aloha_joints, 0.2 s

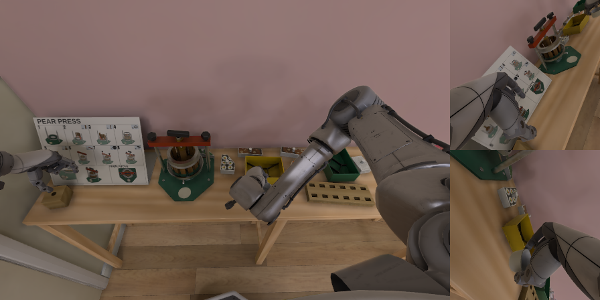R joints 67 45 -121 123 24 -101 113, 482 -270 932, -8 -57 -82, 99 -15 0, 30, tips 13 16 134, 16 75 135, 7 48 68, -11 46 61. L joints 46 81 -64 108 88 -35 -9, 613 396 1057, 0 0 -100, -73 68 0, 45, tips 12 -8 134, 16 -93 136, 7 -47 80, -11 -43 71. Torso joints 903. Base. Head -15 48. Camera 132 -19 1599, 64 -17 -75, -26 -97 0
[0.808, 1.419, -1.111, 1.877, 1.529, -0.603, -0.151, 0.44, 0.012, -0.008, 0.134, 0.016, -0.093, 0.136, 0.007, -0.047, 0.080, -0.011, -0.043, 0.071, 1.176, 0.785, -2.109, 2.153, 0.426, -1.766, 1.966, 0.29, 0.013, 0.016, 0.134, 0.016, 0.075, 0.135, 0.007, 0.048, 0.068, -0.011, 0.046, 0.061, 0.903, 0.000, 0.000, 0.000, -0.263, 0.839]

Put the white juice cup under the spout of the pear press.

[0.807, 1.418, -1.111, 1.876, 1.528, -0.601, -0.152, 0.44, 0.012, -0.008, 0.134, 0.016, -0.093, 0.136, 0.007, -0.047, 0.080, -0.011, -0.044, 0.071, 1.199, 0.704, -2.157, 2.158, 0.339, -1.750, 1.918, 0.14, 0.014, 0.027, 0.133, 0.018, 0.064, 0.133, 0.007, 0.047, 0.068, -0.011, 0.046, 0.060, 0.904, 0.000, 0.000, 0.000, -0.260, 0.838]
